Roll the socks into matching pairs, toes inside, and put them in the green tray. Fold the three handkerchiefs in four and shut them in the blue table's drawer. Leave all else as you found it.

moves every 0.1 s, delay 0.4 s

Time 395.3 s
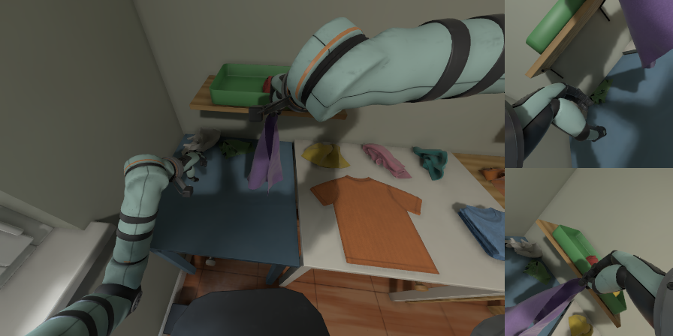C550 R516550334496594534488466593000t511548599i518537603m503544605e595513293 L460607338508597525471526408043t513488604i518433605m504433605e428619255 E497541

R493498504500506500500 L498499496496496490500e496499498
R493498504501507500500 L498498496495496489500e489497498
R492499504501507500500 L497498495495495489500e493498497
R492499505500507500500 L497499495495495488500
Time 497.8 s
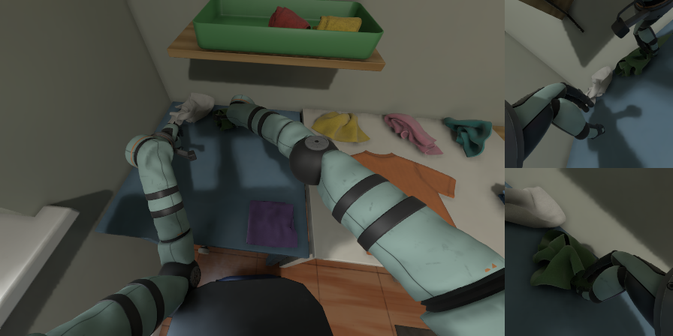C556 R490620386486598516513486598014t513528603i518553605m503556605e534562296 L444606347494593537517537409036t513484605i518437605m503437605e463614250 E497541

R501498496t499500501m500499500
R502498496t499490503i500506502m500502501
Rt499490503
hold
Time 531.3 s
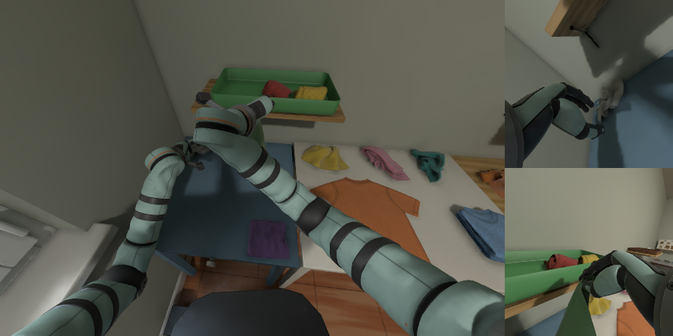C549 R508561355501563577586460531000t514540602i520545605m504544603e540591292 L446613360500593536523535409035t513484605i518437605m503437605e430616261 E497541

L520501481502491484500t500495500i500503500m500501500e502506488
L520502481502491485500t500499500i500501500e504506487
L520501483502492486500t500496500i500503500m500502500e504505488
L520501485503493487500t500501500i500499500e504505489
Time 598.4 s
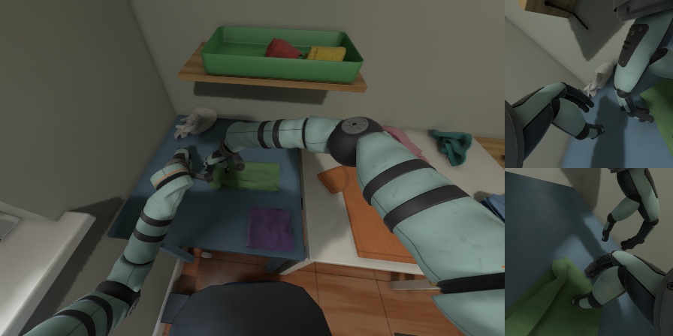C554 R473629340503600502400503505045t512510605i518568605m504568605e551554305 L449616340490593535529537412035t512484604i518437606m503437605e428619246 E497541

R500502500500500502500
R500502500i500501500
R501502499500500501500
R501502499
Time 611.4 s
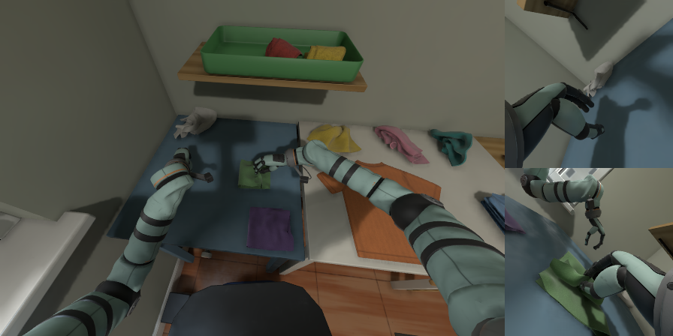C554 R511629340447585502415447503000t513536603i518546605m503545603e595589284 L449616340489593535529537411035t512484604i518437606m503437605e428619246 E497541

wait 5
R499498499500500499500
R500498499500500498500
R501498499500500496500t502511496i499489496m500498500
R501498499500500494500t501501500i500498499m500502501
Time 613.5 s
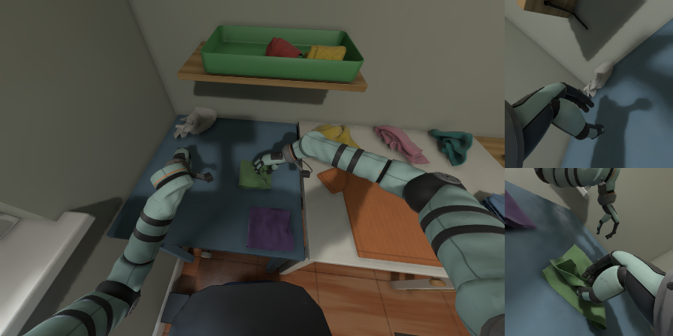C554 R514629340471596501404471504017t513525604i518554605m503554605e597577290 L449615339489593535529537411035t512484604i518437606m503437605e428619246 E497541

R501498498500500498500
R503498497500500496500i500501500m500501500
R506498496500500493500t500499500
R508498495500500491500t500499500i500501500
R509498495500500491500m500501500
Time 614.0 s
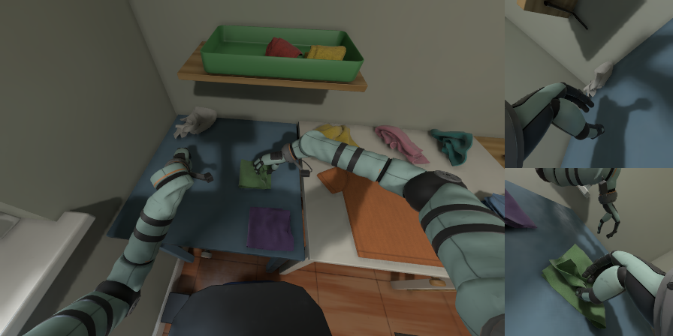C554 R514629340473596501404473504019t513524604i518555605m503555605e597576290 L449615339489593535529537411035t512484604i518437606m503437605e428619246 E497541

R509498495499500492500t500499500
R508498495499499495500
R508499495500499497500
R509499495
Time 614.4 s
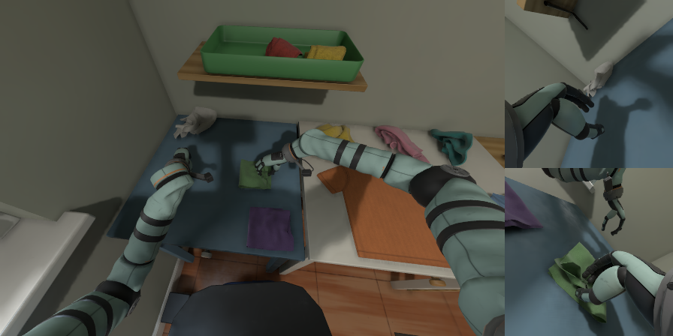C554 R517629339484599501401484504021t512523604i518556605m503556605e599570292 L449615339489593535529537411035t512484604i518437606m503437605e428619246 E497541

R509498495500500499500
R508498496
R508499496500500499500
R507498496
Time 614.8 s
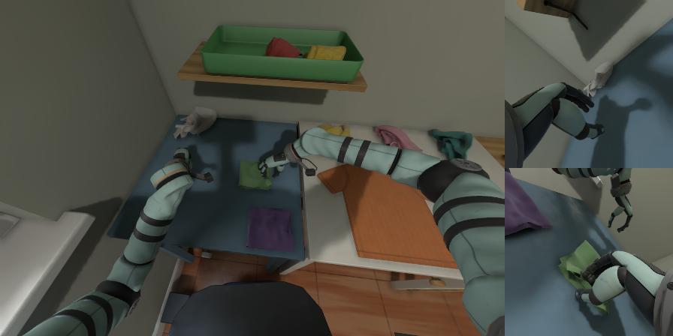C554 R521629337491600500400491503022t512522604i518557605m503557605e601568291 L449616339489593535529537411035t512484604i518437606m503437605e428619246 E497541

R507496497500500499500
R508489498
R507483498500500499500
R506483499
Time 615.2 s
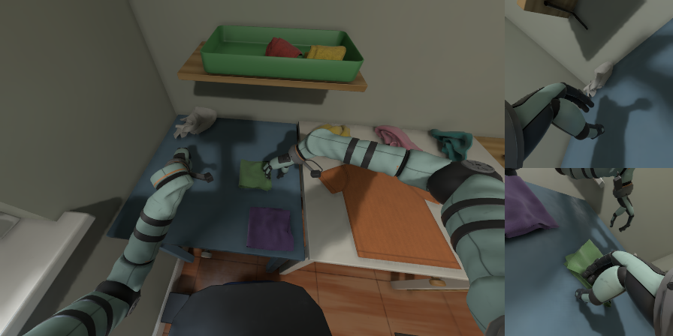C554 R525629336492600500400492504022t512522604i518557605m503557605e604567290 L449615339489593535529537411035t512484604i518437606m503437605e428619246 E497541

R504485499499500499500
hold
R500496499
hold
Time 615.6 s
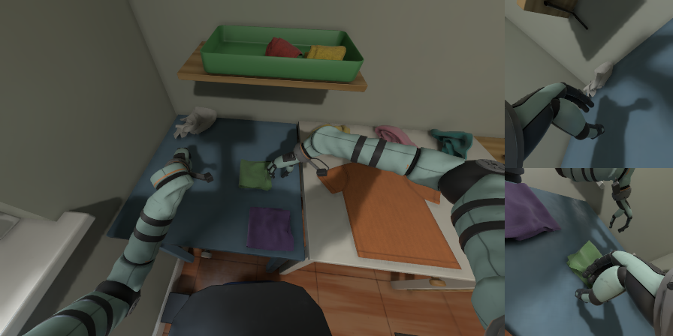C554 R528625335493600501400493504022t512522604i518557605m503557605e607563289 L449615340489593535529537411035t512484604i518437606m503437605e428619246 E497541

hold
hold
Le511502497
Le523505493
L499498499501499501500e526506493
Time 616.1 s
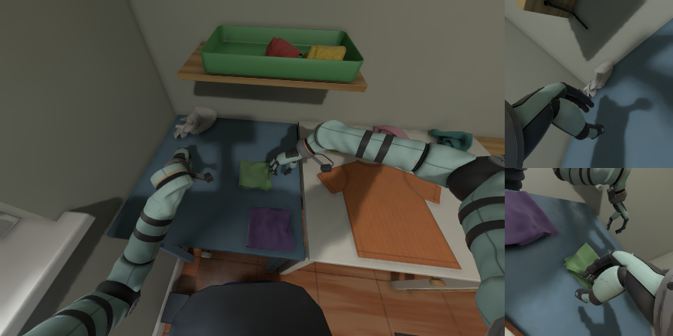C554 R529622335494600500400494504022t512522604i518557605m503557605e607562289 L449615339489593535529537411035t512484604i518437606m503437605e428619246 E497541

Le517504496
L500499499
hold
hold
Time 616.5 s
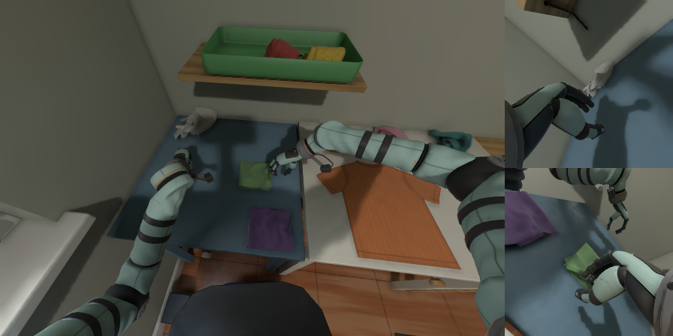C554 R529622335494600500400494504022t512522604i518557605m503557605e607562289 L449616340489593535529537412035t512484604i518437606m503437605e436621244 E497541

hold
R495498501501500499500t500498500i500502500m500502500 L499497502
R489497504501501499500t500497500i500503500m500503500 L497496507500499500500e493496511
R483497507500501498500t500495500i500505500m500505500 L495496512501498501500e486493517
R478496509500501498500t500497500i500502500m500502500 L494495516501498502500e485491520
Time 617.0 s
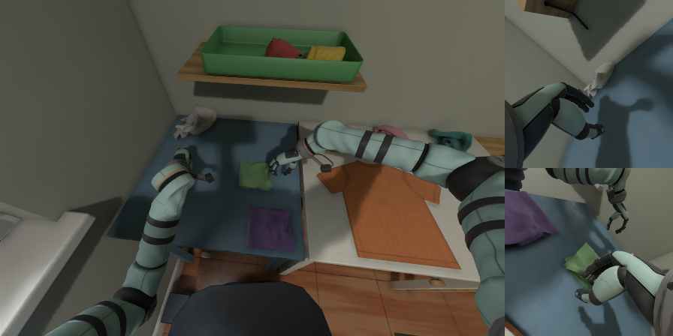C554 R529622335494600500400494504022t512522604i518557605m503557605e607562289 L449616340489593536529537412035t512484604i518437606m503437605e437621243 E497541

R475496509500502498500t500494500i500506500m500506500 L493495519501498501500e491490520
R475497508501502498500t500498500i500502500m500502500 L493495519501497501500e496491518
R475499506501501498500t501493500i500507500m500507500 L493496519501497501500
R475501505t501498500i500502500m500502500e475500512 L492497519501498502500
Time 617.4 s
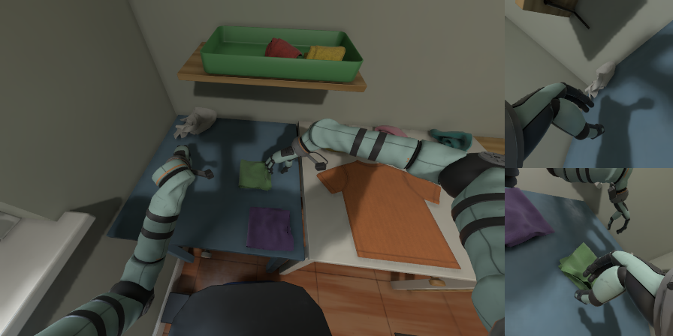C554 R525622337495600500400495505028t512520604i518559605m503559605e603562292 L448615343487592536530538413035t512484604i518437606m503437605e434620247 E497541

R476504505501500499500t500493500i500507500m500507500 L490498519501498502500
R479506504501500499500t500498500i500501500m500501500 L490498519501498501500
R486507501500500499500t500495500i500505500m500505500 L491498517501498501500
R493508500 L492498514501498501500
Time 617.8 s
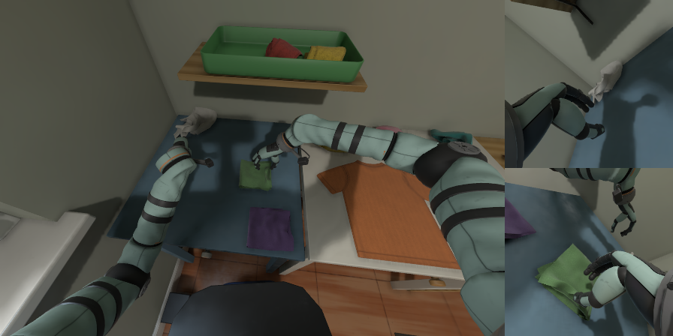C554 R513622341499600500400499507039t513514604i518565605m503565605e591561298 L445614353483592536533540414035t512484604i518437606m503437605e432615257 E497541

R497510499 L493498511501499501500
R499512499 L494497510501499501500
R500510499 L495498508501499501500
R500506499 L497498505501499501500
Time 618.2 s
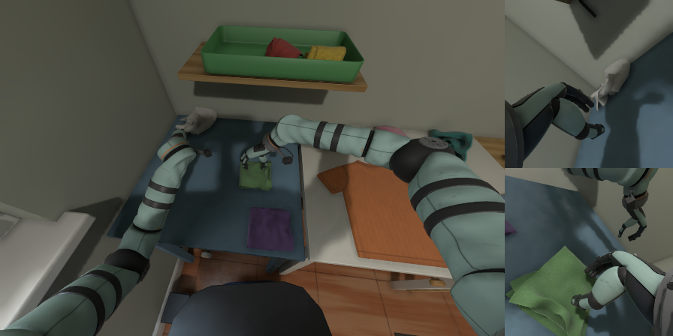C554 R505625343500600500400500507047t513510604i518569605m503569605e584563300 L440614361480591536535541416035t512484604i518437606m503437605e431612262 E497541

R500502499
R500500499 L500499500
hold
Rm501500500
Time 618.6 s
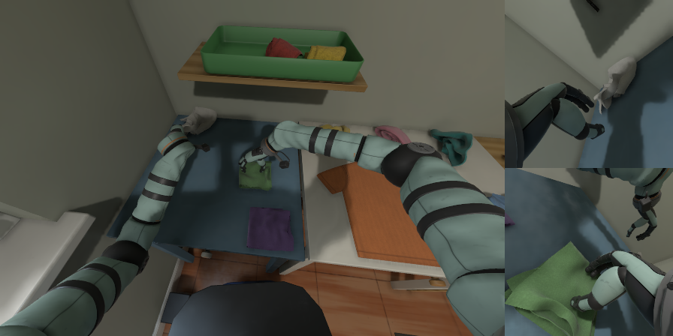C554 R505630343500600500400500507051t513508604i518571605m503571605e583566300 L438613366478590537536542417035t512484604i518437606m503437605e430610265 E497541

R499500499i499500500 L500498499
R496500498
R491500497
R485500497 L500499499
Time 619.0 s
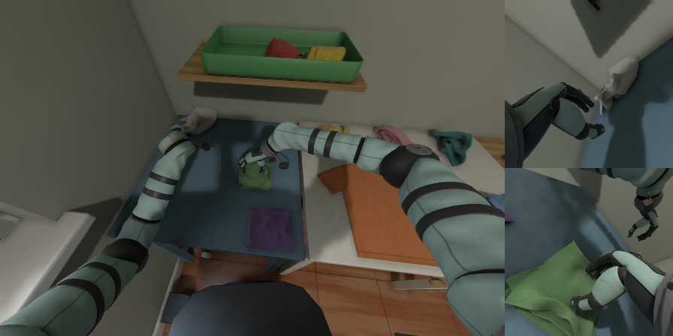C554 R505631343500600500400500507051t513508604i518571605m503571605e582567300 L438614366478590537536543417035t512484604i518437606m503437605e430610265 E497541

R480500496500501500500
R478500495
R479500493500501499500
R482500491i501501500m500502501
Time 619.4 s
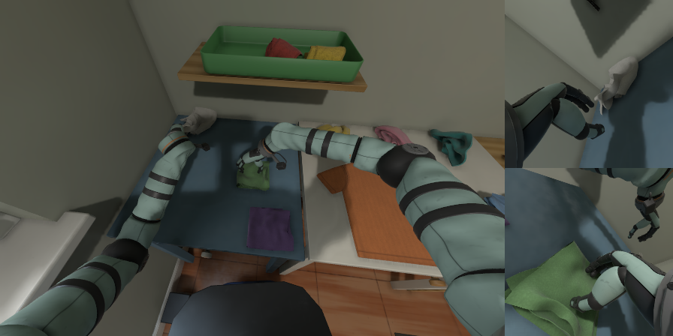C554 R501631343500600500400500507051t513507604i517570605m504570605e579567301 L438613366478590537536543417035t512484604i518437606m503437605e430610265 E497541

R484500488m499502501
R485500484500501500500t500500501i501502500
R485500482e493495502
R486500481
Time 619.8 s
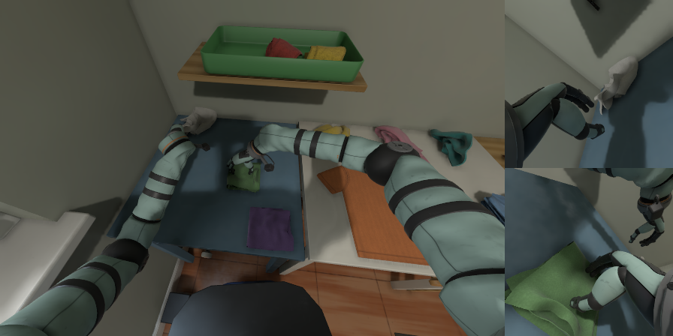C554 R492631341500600500400500508051t513507604i517570605m504570605e574567302 L438614366478590537536543417035t512484604i518437606m503437605e430610265 E497541

R487500482t500501500
R490501485500501500500t501503500i500497500m501499500
R494501489t501510499i499492500m501496499
Rt502518498i499487499m501493499
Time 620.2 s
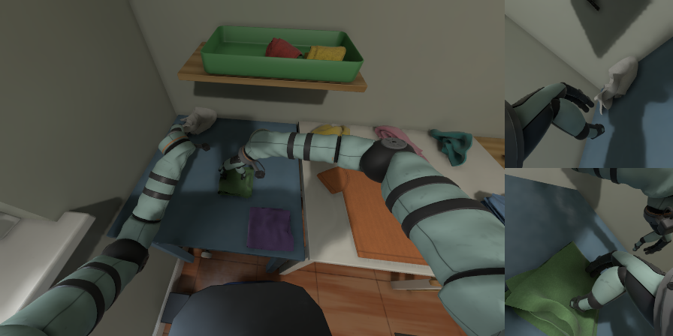C554 R485631334500600500400500509052t512507605i518572605m503571605e571565303 L438614366478590537536543417035t512484604i518437606m503437605e430610265 E497541

R500500497t502516498m500493499
R500500498t501510499i500492499m500493500
Rm500494500
Rt499500500m500495500
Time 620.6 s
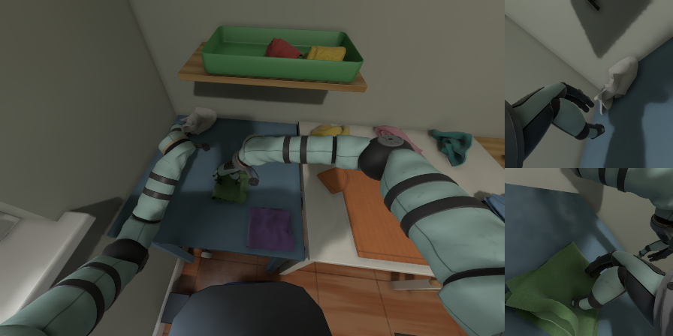C554 R482631330500600501401500510041t512513605i517565605m504568605e570564304 L438614366478590537536543417035t512484604i518437606m503437605e430610265 E497541

hold
Rt500499500
Rt500498501i500499501
R501500497t500497501i500501501m500500501
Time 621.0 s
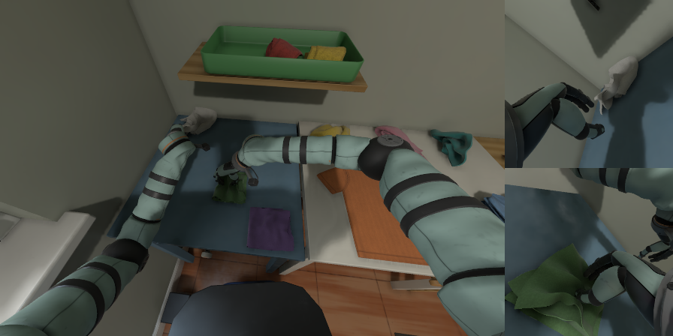C554 R482631330500600500401500510025t513522604i517558604m504560604e570564303 L438614366478590537536543417035t512484604i518437606m503437605e430610265 E497541

R500500494t500493501i500506501m500505501
R500500490m500506500
R499500486t500488500i501513500m500512500
R498500482500501500500t501496500i501505500m500504500
R498500479t501491500i501509500m500507501
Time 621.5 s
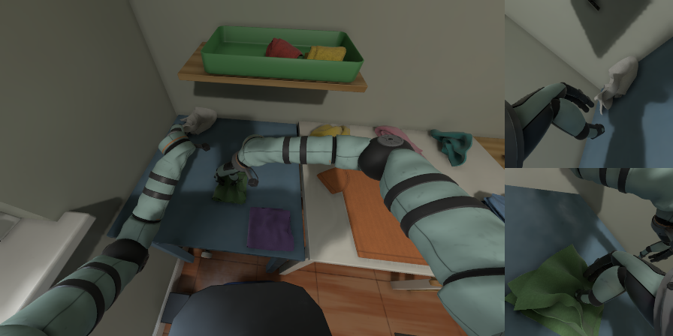C554 R482631329500600500401500510027t513519604i517559605m504559605e570564303 L438614366478590537536543417035t512484604i518437606m503437605e430610265 E497541

R498500478500501499500t501495500i500504500m500502500
R498500477t501489500i500510500m500508500
R498500477500501500500t501494500i500506500m500504500
R498500478t501492499i500508499m500507500
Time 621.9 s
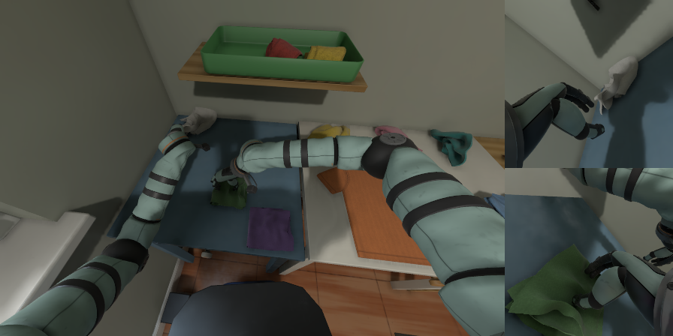C554 R481631322500600501401500511043t512512604i518567605m503568605e571562304 L438614366478590537536543417035t512484604i518437606m503437605e430610265 E497541

R498500479
R498500478m500505500
R498500477t500497500i500499500
R498500477t500499501i500497501
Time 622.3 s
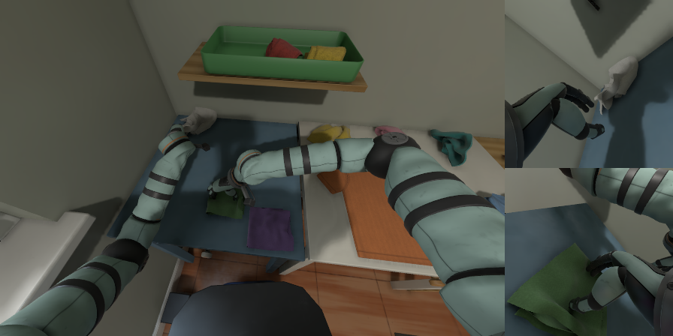C554 R480631313500600501401500513059t513504604i518575605m503574605e572563303 L438614366478590537536543417035t512484604i518437606m503437605e430610265 E497541

R498500478t500500501m501501501
R499500480499501500500t500506501i500496501m500499501
R499500483t501513500i500492500m500496500
R499500488t501520500i500488500m500493500
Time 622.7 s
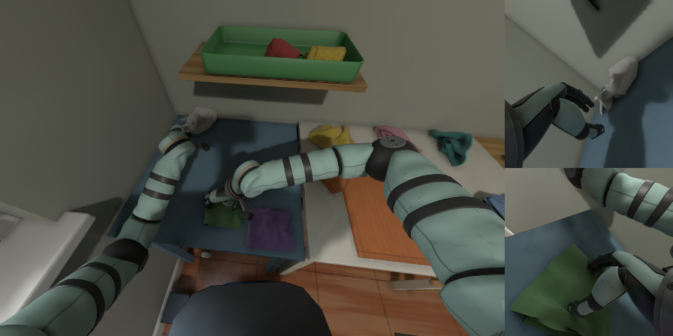C554 R479631304500600501401500513066t513499604i518577605m503578605e572565303 L438614366478590537536543417035t512484604i518437606m503437605e430610265 E497541

R500500493t502522498i500487499m501492499
Rt501515498m500493499
R501501498i500493499m500493499
Rt500502500m500494500
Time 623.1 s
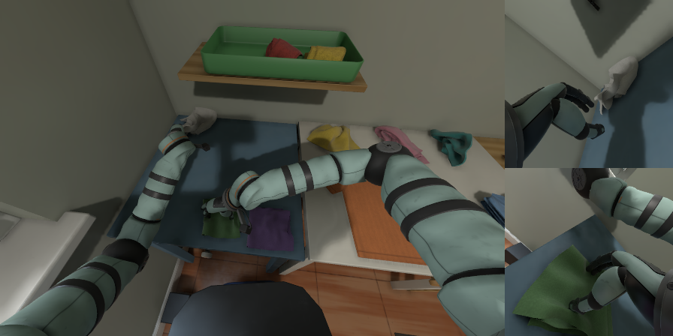C554 R478631298500600501401500514052t512508605i518570605m503574605e572567302 L438614366478590537536543417035t512484604i518437606m503437605e430610265 E497541

Rt500498501i500497500
Rm500497501
Rm500498501
hold
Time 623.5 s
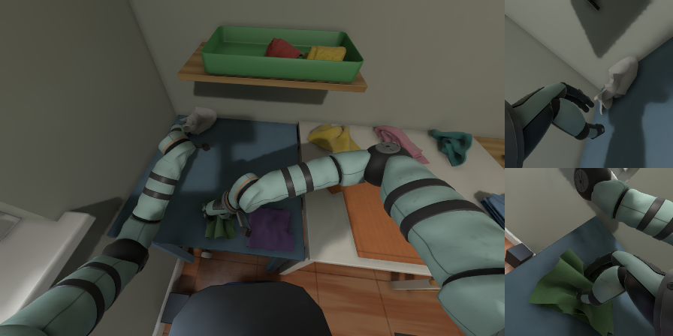C554 R478631297500600500401500513029t513522603i518562605m503567604e572568302 L438614366478590537536543417035t512484604i518437606m503437605e430610265 E497541

Rt500494501i500503501m500502501
Rt500487501i500511501m500508500
Rt500482500i500516500m500512500
Rt500483500i500515500m500512500
Rt500486499i500512499m500510500
Rt500490499i500508499m500507500
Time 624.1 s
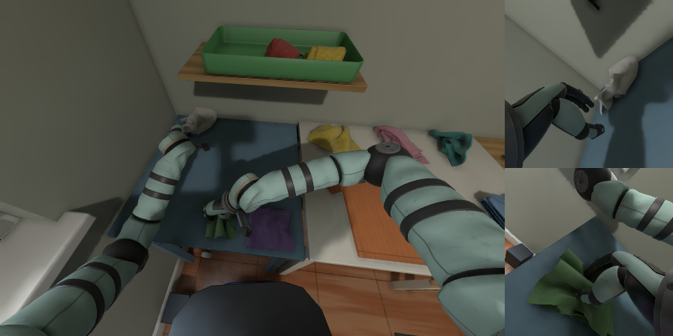C554 R478631297499600500401499513033t513518604i518562605m503565605e572568302 L438614366478590537536543417035t512484604i518437606m503437605e430610265 E497541

Rt500493499m500506500
Rt500494500i500501500m500506500
Ri500498501
Rt500495500i500500501m500507500
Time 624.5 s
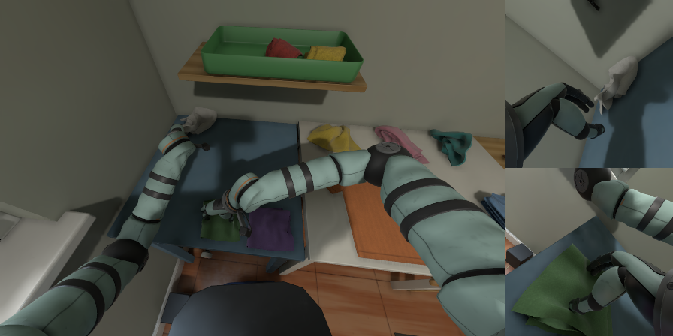C554 R478631297500600500401499513064t513501604i518579605m503576605e572568302 L438614366478590537536543417035t512484604i518437606m503437605e430610265 E497541

Rt500497500
Rt500497499m500506500
Rt500499500i500501500
hold
